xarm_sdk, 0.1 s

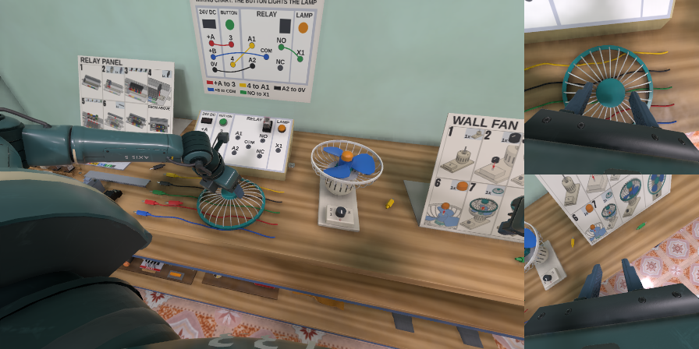R 519 -170 218, 61 -1 -79, -1 -100 0, 36. L 447 399 62, 42 3 -91, 3 -100 -2, 66. Base. Head 34 41. Camera 99 48 542, 62 43 -66, 57 -82 0
right.set_servo_cartesian([519.0, -170.4, 217.6, 179.8, -37.8, -0.6])
right.set_gripper_position(279)
left.set_servo_cartesian([447.4, 398.7, 61.9, -178.9, -24.9, 1.2])
left.set_gripper_position(509)
base.move(0.0, 0.0, 0.0)
head.move(34.4, 41.3)

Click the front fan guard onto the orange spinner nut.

left.set_servo_cartesian([448.8, 398.8, 58.9, -178.8, -25.0, 1.2])
base.move(0.1, 0.1, 0.0)
